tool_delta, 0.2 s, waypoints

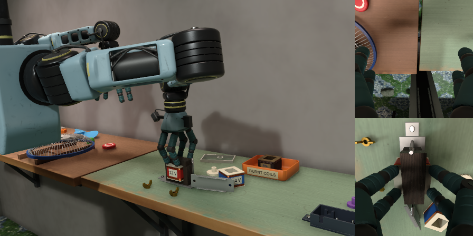R -16 295 976, 0 100 0, 66 0 76, 38, tips 19 -27 131, 19 27 131, -19 27 131, -19 -27 131. L -228 141 1221, 0 100 0, 75 0 -66, 112, tips 19 66 131, 19 -66 131, -19 -66 131, -19 66 131. Base. Camera 367, -1 18 98, 100 6 0

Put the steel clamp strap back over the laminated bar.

R501499500500501500492t500505500i500495500m500495500r500505500 L500500500500500500500 B500500500
